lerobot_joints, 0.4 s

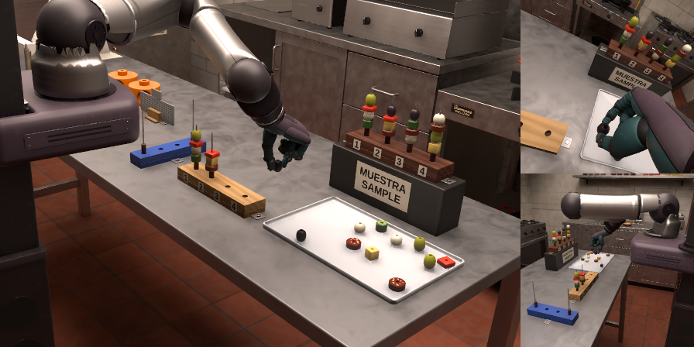R joints -26 90 -75 127 134 95 -98, 422 -129 141, 1 20 -98, 100 -4 0, 6, tips 15 32 124, 16 61 125, 7 45 63, -10 43 56, -22 42 51. Torso joints 858. Base. Camera -319 -1090 657, 54 74 -41, 82 -57 5
{"j1.pos": -25.7, "j2.pos": 89.8, "j3.pos": -74.9, "j4.pos": 126.7, "j5.pos": 133.7, "j6.pos": 95.4, "j7.pos": -97.9, "grip.pos": 6, "thumb_x.pos": 15.3, "thumb_y.pos": 31.6, "thumb_z.pos": 124.1, "index_x.pos": 15.8, "index_y.pos": 60.8, "index_z.pos": 125.1, "middle_x.pos": 6.7, "middle_y.pos": 44.9, "middle_z.pos": 62.9, "ring_x.pos": -10.4, "ring_y.pos": 42.6, "ring_z.pos": 55.7, "little_x.pos": -22.0, "little_y.pos": 41.8, "little_z.pos": 50.9, "t1.pos": 858.0, "forward.pos": 0.0, "left.pos": 0.0, "turn_left.pos": 0.0}

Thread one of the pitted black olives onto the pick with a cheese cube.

{"j1.pos": -47.8, "j2.pos": 84.4, "j3.pos": -74.6, "j4.pos": 137.4, "j5.pos": 134.0, "j6.pos": 90.3, "j7.pos": -94.5, "grip.pos": 0, "thumb_x.pos": 16.2, "thumb_y.pos": 39.7, "thumb_z.pos": 122.1, "index_x.pos": 16.8, "index_y.pos": 53.4, "index_z.pos": 122.9, "middle_x.pos": 6.6, "middle_y.pos": 44.9, "middle_z.pos": 62.8, "ring_x.pos": -10.7, "ring_y.pos": 42.8, "ring_z.pos": 55.4, "little_x.pos": -21.4, "little_y.pos": 41.1, "little_z.pos": 51.1, "t1.pos": 858.4, "forward.pos": -0.1, "left.pos": 0.1, "turn_left.pos": 0.0}
